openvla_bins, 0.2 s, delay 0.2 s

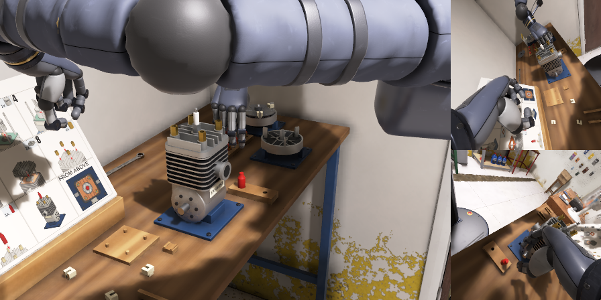R 30 -28 1096, 2 91 42, -14 42 -90, 32, tips 14 23 125, 24 70 125, 6 71 125, -10 40 66, -21 39 59. L -245 -39 773, 1 91 42, -23 41 -88, 12, tips 17 -28 106, 17 -67 108, 7 -43 74, -10 -40 66, -22 -39 59. Base. Camera 1380, -1 -91 -42

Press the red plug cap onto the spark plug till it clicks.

129 133 131 128 121 123 86 128 128 128 128 128 128 128 128 128 128 128 128 128 128 128 128 128 128 128 128 128 34 128 128 128 128 128 128 128 128 128 128 128 128 128 128 128 128 128 128
